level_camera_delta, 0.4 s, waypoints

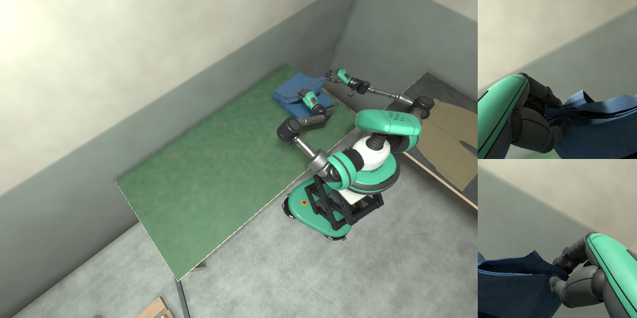R 532 1139 1087, -64 64 43, -42 -76 50, 0, tips 15 45 121, 21 61 127, 4 61 127, -12 51 122, -27 52 109. L 368 1148 964, -28 64 72, 42 76 -51, 5, tips 17 -40 122, 21 -59 125, 4 -60 125, -12 -65 121, -27 -57 110. Base. Camera 1366, -4 91 42, 100 4 0

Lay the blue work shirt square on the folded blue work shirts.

R531588463506500505499t504519491i499480492m501488494r500500500l500500500 L532583464506500504495t500494498i500506498m500503499r500500500l500500500
